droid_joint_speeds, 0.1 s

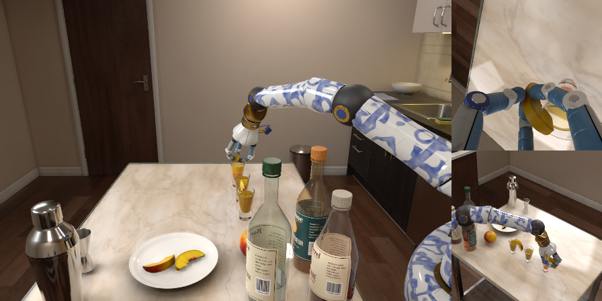R joints 86 56 -22 48 21 53 -148, 3 -729 1038, -5 -44 -90, 69 63 -35, 8, tips 0 -10 144, 12 6 145, -11 5 144. Torso joints 575. Camera 800 27 1444, -66 -67 -33, -71 70 -1

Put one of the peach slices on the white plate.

[0.01, -0.02, 0.00, -0.06, -0.01, 0.08, 0.02, 1.00, 0.000, 0.000, 0.000, 0.000, 0.000, 0.000, 0.002, 0.009, 0.014, 0.000]
